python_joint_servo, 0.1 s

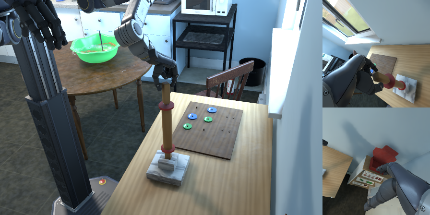R joints 53 100 -31 80 71 -115 18, 486 -340 719, 0 0 -100, 100 0 0, 96, tips 15 -12 123, 21 106 124, 4 106 125, -13 107 122, -28 104 102. L joints 0 102 -109 69 79 -100 128, 548 45 421, 0 0 -100, -47 -88 0, 22, tips 15 -21 124, 15 -73 126, 6 -43 74, -10 -40 66, -22 -40 59. Torso joints 833. Base. Camera 1034 -708 933, -46 69 -56, 84 54 -4
right.servo_j([0.933, 1.751, -0.549, 1.388, 1.243, -2.011, 0.319])
right.gripper.move(0.096)
right.move_thumb(0.015, -0.012, 0.123)
right.move_index(0.021, 0.106, 0.124)
right.move_middle(0.004, 0.106, 0.125)
right.move_ring(-0.013, 0.107, 0.122)
right.move_little(-0.028, 0.104, 0.102)
left.servo_j([-0.007, 1.776, -1.896, 1.201, 1.376, -1.746, 2.229])
left.gripper.move(0.022)
left.move_thumb(0.015, -0.021, 0.124)
left.move_index(0.015, -0.073, 0.126)
left.move_middle(0.006, -0.043, 0.074)
left.move_ring(-0.010, -0.040, 0.066)
left.move_little(-0.022, -0.040, 0.059)
torso.move(0.833)
base.move(0.000, 0.000, 0.000)

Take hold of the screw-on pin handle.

right.servo_j([0.934, 1.750, -0.550, 1.386, 1.242, -2.009, 0.316])
left.servo_j([-0.004, 1.777, -1.896, 1.212, 1.368, -1.735, 2.213])
left.gripper.move(0.014)
left.move_thumb(0.015, -0.026, 0.124)
left.move_index(0.015, -0.067, 0.126)
left.move_middle(0.006, -0.044, 0.074)
left.move_little(-0.021, -0.040, 0.059)
